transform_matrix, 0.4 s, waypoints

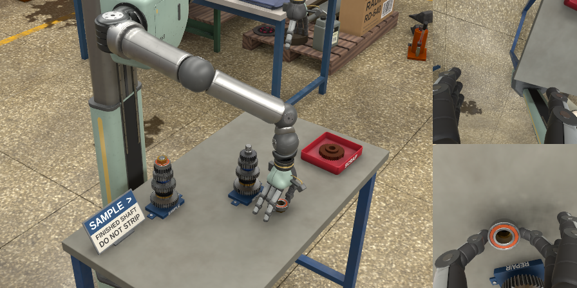R 653 -253 846, 0 0 -100, -42 -91 0, 42, tips 0 -32 145, 23 84 142, 0 28 146, -23 86 142. L 453 402 1106, -1 0 -100, 0 -100 0, 126, tips 0 76 145, 23 -74 147, 0 -74 147, -23 -74 147. Base. Camera 1087 -1655 2048, -35 75 -56, 91 43 0
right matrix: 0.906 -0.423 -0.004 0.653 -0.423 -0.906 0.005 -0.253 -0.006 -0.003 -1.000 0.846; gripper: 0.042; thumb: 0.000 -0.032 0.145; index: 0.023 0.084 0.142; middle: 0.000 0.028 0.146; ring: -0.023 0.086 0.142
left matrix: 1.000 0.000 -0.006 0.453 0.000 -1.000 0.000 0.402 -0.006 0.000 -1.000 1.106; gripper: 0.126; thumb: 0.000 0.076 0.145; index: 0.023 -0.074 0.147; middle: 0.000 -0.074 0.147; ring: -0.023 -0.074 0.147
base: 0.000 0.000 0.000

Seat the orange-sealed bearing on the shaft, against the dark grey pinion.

right matrix: 0.906 -0.423 -0.004 0.653 -0.423 -0.906 0.005 -0.253 -0.006 -0.003 -1.000 0.852; gripper: 0.027; thumb: 0.000 -0.012 0.139; index: 0.023 0.077 0.145; middle: 0.000 -0.002 0.135; ring: -0.023 0.088 0.140
left matrix: 1.000 0.000 -0.006 0.452 0.000 -1.000 0.001 0.402 -0.006 -0.001 -1.000 1.106
base: 0.000 0.000 -0.001
